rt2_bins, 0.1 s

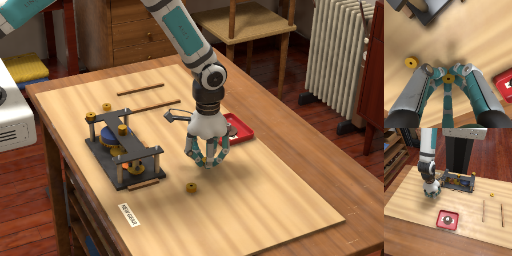R 594 -66 809, 0 -1 -100, 100 -2 0, 19, tips 0 -16 146, 17 -6 146, 11 15 146, -11 14 146, -16 -4 146. Base. Camera -70 -1248 1748, 39 75 -53, 89 -46 1

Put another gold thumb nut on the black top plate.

0 124 129 136 129 128 165 248 128 128 128 128 128 128 128 128 128 128 128 128 128 128 128 128 128 128
